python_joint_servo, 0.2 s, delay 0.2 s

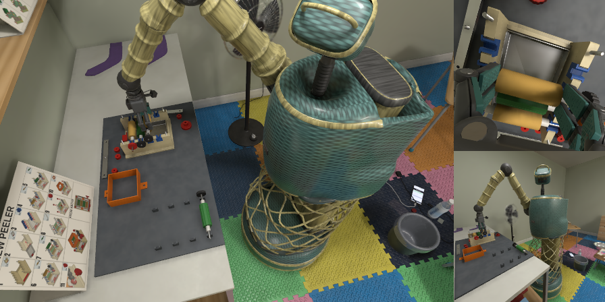R joints 146 -6 -16 114 23 -37 149, 663 -322 135, -1 0 -100, -3 100 0, 92. Torso joints 554. Base. Camera 434 569 1012, -9 -58 -81, -98 20 -4
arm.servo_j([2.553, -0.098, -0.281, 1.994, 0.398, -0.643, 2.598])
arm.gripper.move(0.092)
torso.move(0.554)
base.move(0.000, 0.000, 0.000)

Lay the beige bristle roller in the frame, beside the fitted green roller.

arm.servo_j([2.541, -0.092, -0.278, 1.997, 0.402, -0.626, 2.592])
arm.gripper.move(0.081)
